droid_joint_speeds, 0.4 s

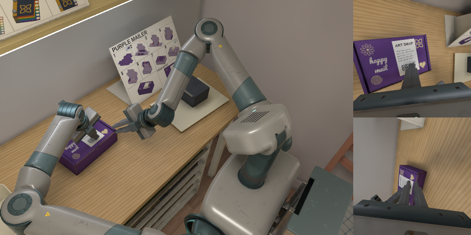R joints 114 28 -121 135 -136 72 28, 598 -87 131, 70 11 -70, -71 0 -71, 13. L joints 86 23 -84 90 90 -69 65, 668 -29 82, 10 -41 -91, -5 -91 41, 0. Torso joints 611. Base. Camera 10 509 1097, 33 -60 -73, -81 -57 10

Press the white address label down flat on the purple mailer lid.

[0.07, 0.19, -0.03, 0.07, 0.01, -0.06, -0.12, 0.46, 0.11, 0.12, 0.08, 0.11, 0.11, -0.12, 0.00, 1.00, 0.000, 0.000, 0.000, 0.000]
